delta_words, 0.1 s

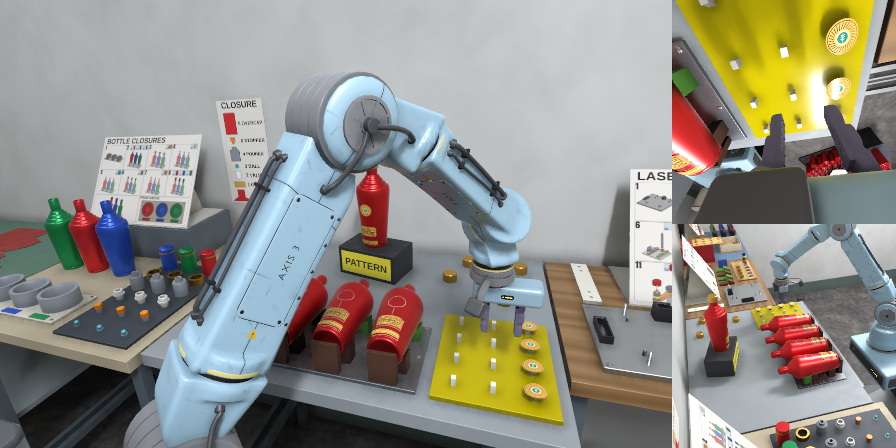R 231 417 594, 0 100 1, 93 1 -36, 40. Base. Camera 500, -3 34 94, 100 8 0

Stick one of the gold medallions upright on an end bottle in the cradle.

R right 41 down 11 near 22 tipnear 1
